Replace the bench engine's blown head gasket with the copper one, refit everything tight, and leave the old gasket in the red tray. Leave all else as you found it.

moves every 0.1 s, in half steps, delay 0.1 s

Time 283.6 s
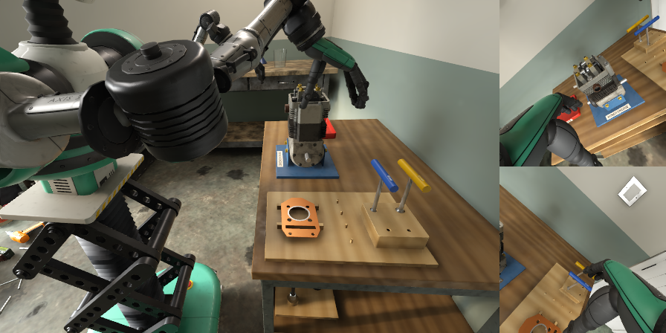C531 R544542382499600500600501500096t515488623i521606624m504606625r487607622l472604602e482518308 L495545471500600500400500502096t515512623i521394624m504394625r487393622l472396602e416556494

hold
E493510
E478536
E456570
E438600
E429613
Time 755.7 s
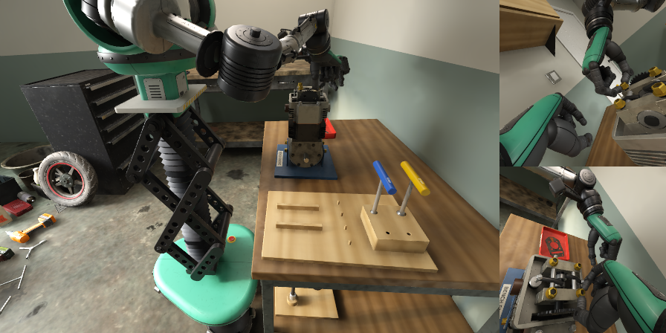C531 R555551449502600502568497574003t517533606i518559608m506544566r490541558l478541553e500517355 L577551465526580446470560574006t515468624i515438625m506456574r490460566l478461560e481540533

R496510498500598500500m500501498l500501498
R496508498500574500500
R498506498498544500500t502509496m500501499r499501499
R498506498498520500500
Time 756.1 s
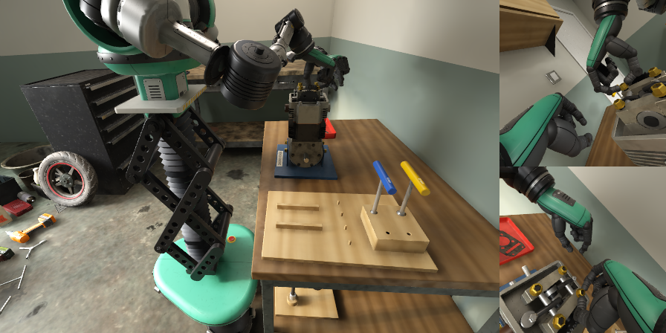C531 R555551448503600501599497512003t517533606i518559608m506544563r490542556l478542551e501522366 L577551465526580446470560574006t515468624i515438625m506456574r490460566l478461560e481540533

hold
hold
R500506500t501508496i502491495
Rt501504498i501496498
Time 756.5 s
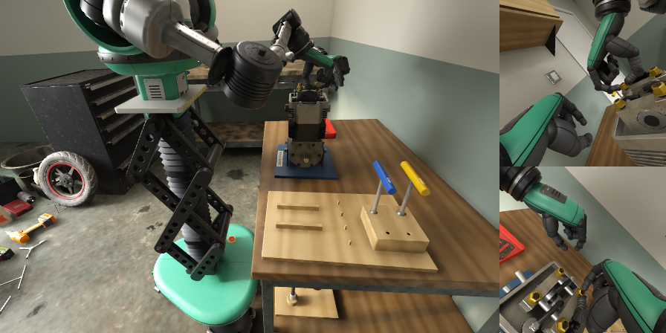C531 R554551448503600500600497507003t518533606i519559608m506545563r490543556l478542551e501523366 L577551465526580446470560574006t515468624i515438625m506456574r490460566l478461560e481540533

Rt499500500i499500500
Rt499499500i499501500
Rt500497500i500502500
Rt500496501i500503500
R500502500t500495502i499504500
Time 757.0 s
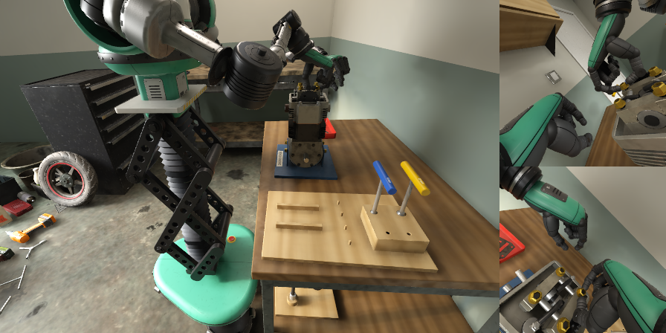C531 R554552448503600500600497507006t517531606i518560608m506545563r490543556l478542551e501523366 L577551465526580446470560574006t515468624i515438625m506456574r490460566l478461560e481540533

Rt500497500i499505500m500499505r500500503l500499504
Rt500499499m500498507r500499504l500499503
Rm500498507r500498507l501498506
Rm500500506r500499504l501499503
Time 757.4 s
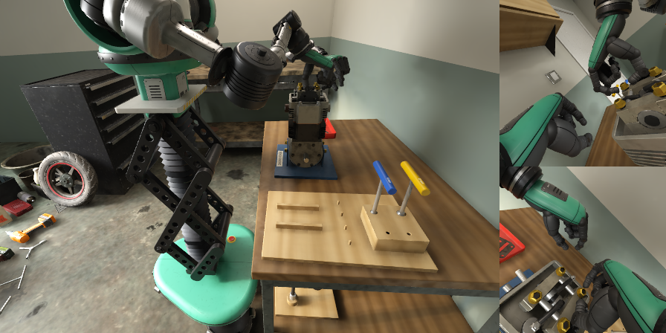C531 R554552448503600500600497507011t518528606i517566608m506543570r490541560l478540555e501523367 L577551465526580446470560574006t515468624i515438625m506456574r490460566l478461560e481540533

Rm500501504r500501503l500500503
Rr500500502l500500502
R500498500r500500502
R500494500m500500501
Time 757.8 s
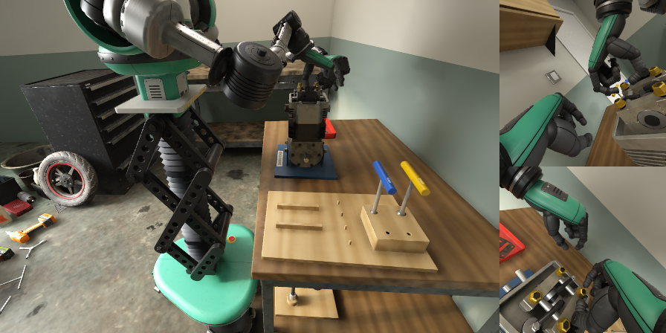C531 R555552448503600500600497507011t518528606i517566608m506544573r490541564l478540558e501523367 L577551465526580446470560574006t515468624i515438625m506456574r490460566l478461560e481540533

R500486500r500500501l501500501
R500478500r500499501
R500468500
R500460500r500499501
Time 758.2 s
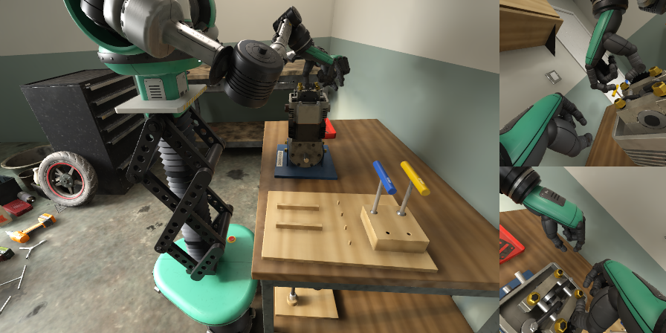C531 R555549448503600500600497507011t518528606i517566608m506543574r490541565l479539559e502522367 L577551465526580446470560574006t515468624i515438625m506456574r490460566l478461560e481540533

R498468500
R498484500
hold
hold
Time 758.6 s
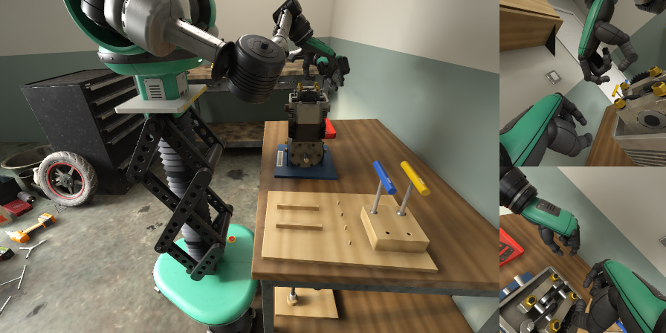C531 R554544448503600500600497507011t518528606i517566608m506543574r490540566l479539559e503520367 L577551465526580446470560574006t515468624i515438625m506456574r490460566l478461560e481540533

hold
Rt500499503i500502504m500500502
Rt500491511i498511513m499501514r500499506l500499503
Rt500477518i500526517m498518538r499505532l502496516
Rt499467514i502534510m498549546r496535553l498514541
Rt498471505i504525502m499558532r498561545l493549544
